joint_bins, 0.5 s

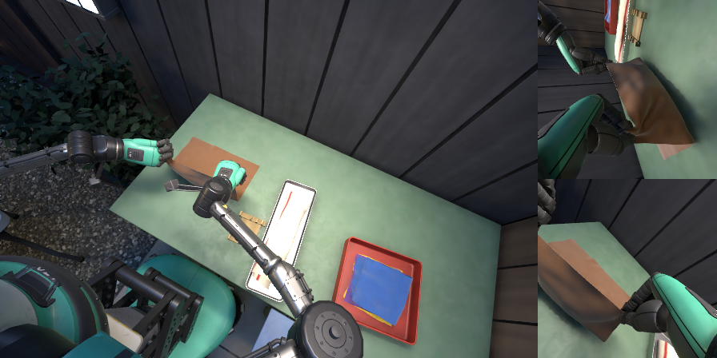R joints 72 50 -91 119 27 -61 70, 477 -84 882, 11 2 -99, 96 26 11, 0, tips 12 42 125, 18 50 125, 4 49 127, -13 47 121, -27 49 109. L joints 13 53 -32 122 46 -38 -56, 475 138 882, 71 5 -70, -8 100 0, 0, tips 14 -44 124, 20 -52 126, 4 -49 126, -12 -47 122, -27 -49 109. Torso joints 286. Base. Camera 238 -305 1560, 41 15 -90, 45 -89 5

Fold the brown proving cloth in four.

137 99 131 66 185 137 82 0 128 128 128 128 128 128 128 128 128 128 128 128 128 128 128 172 102 109 76 168 106 102 0 128 128 128 128 128 128 128 128 128 128 128 128 128 128 128 128 128 128 128
